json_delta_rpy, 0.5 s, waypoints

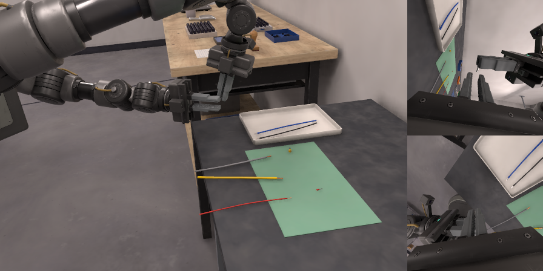R 565 -373 133, -13 24 -96, 25 -93 -26, 4. L 525 -376 124, 26 -97 0, 0 0 100, 14. Camera -179 -920 494, 68 57 -46, 61 -79 -8

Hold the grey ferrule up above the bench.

{"right": {"position": {"x": -9.1, "y": -2.3, "z": -0.8}, "grip": 0.00}, "left": {"position": {"x": -0.2, "y": -0.2, "z": -0.1}}}
